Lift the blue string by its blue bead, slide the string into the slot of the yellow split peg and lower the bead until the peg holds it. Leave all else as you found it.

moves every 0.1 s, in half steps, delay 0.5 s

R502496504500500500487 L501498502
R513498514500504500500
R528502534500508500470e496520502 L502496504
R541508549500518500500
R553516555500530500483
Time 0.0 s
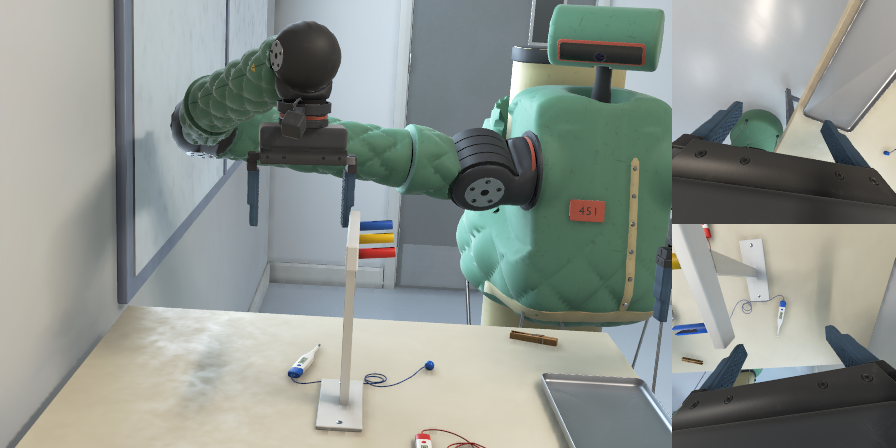C513 R493571542500600500401500488110e447553654 L627594533500600500401500488110e744554579

R562522547500536500500
R566530536500538500483 L503498501
R568536525500538500500
R570540515500538500486
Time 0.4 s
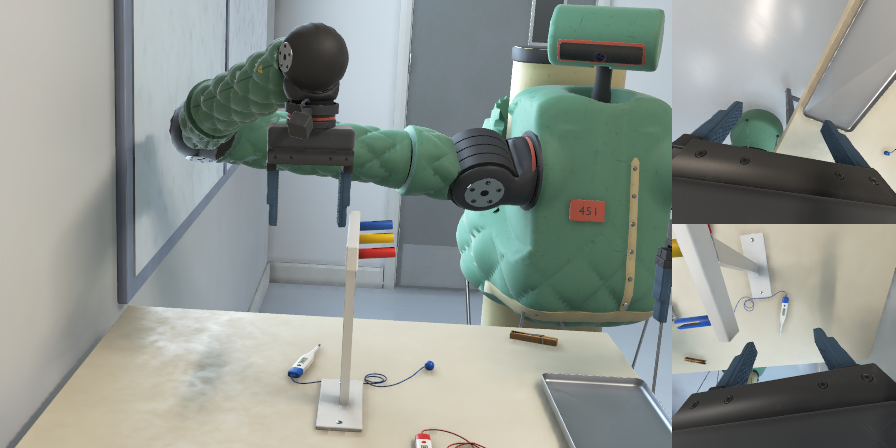C513 R497572546500600500400500492080e446555655 L627594533500600500401500488110e744554579

R568542505501538497500
R567546499501540497500
R565548493500540500500
R563550490498538501500
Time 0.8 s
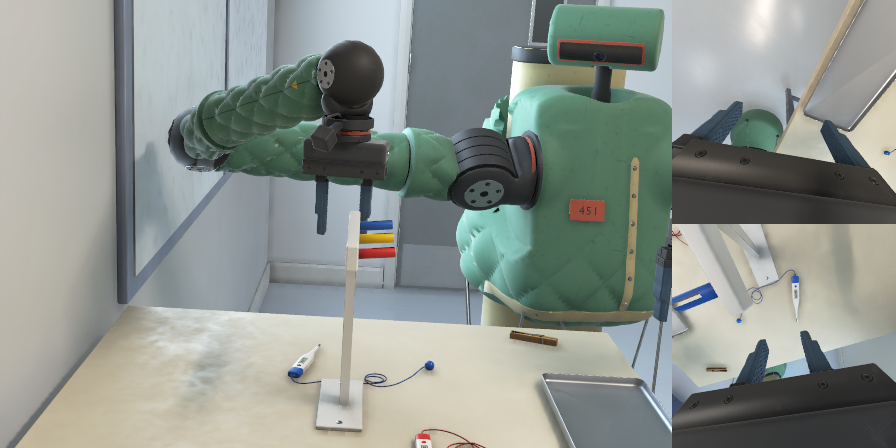C513 R509578555499600500402499518046e445560657 L627594533500600500401500488110e744554579

R561554489499538498500
R556556488499538498500
R547560488500538500500e516496456
R542566486500538500500 L501496502
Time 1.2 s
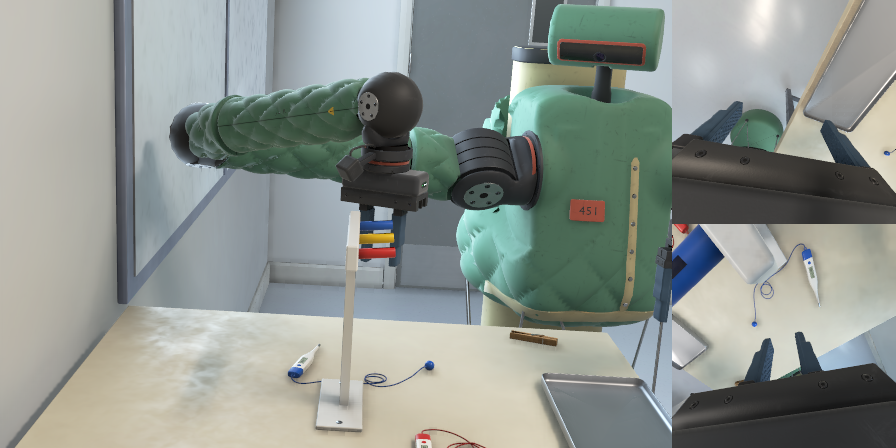C513 R523588556500600500411500545031e446558653 L627594533500600500401500488110e744554579

R528564485499532498500
R519556487497520499500
R510538493497510499500
R506514499
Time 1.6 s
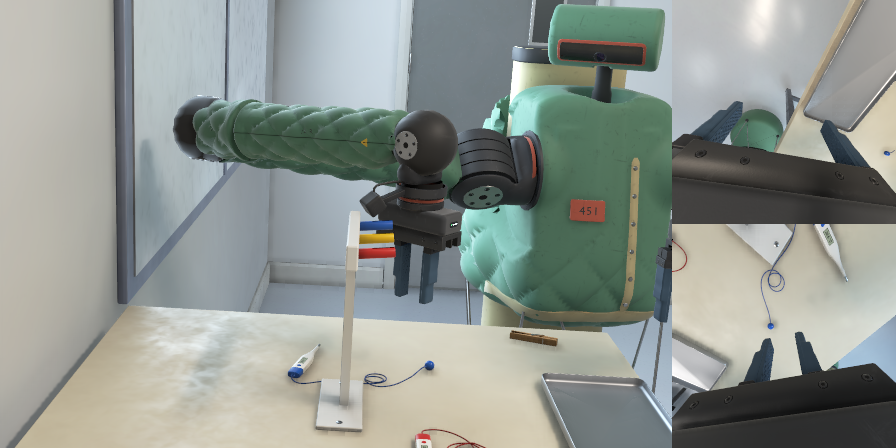C513 R535600553500600500427499568031e449553646 L627594533500600500401500488110e744554579

R503498501500500500500
hold
hold
hold
